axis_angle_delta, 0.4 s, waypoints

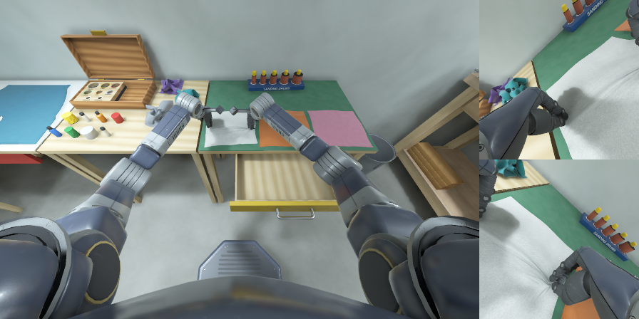R 681 -57 834, 0 0 -100, 100 7 0, 0, tips 14 37 123, 24 46 124, 5 50 123, -10 43 56, -22 42 51. L 685 154 836, 0 0 -100, -100 6 0, 0, tips 14 -46 125, 25 -53 126, 6 -59 125, -10 -40 66, -21 -39 59. Base. Head 0 56. Camera 105 1 1399, 56 0 -83, 0 -100 0

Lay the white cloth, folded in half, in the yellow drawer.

right position: 0.0 -0.1 0.0; gripper: 0.1; thumb: 0.2 0.6 -0.3; index: -0.1 0.4 0.0; middle: 0.0 0.6 0.0; ring: 0.0 -0.2 0.4; little: 0.0 0.0 0.2
left position: -0.1 -0.1 -0.3; rotation: 0.09 0.95 -0.29 0.4; gripper: 1.6; thumb: 0.1 1.5 0.0; index: 0.0 -1.5 -0.1; middle: 0.0 -0.8 0.0; ring: 0.0 0.0 0.0; little: 0.0 0.0 0.0
base: 0.0 0.0 0.0
head: 0.1 0.0
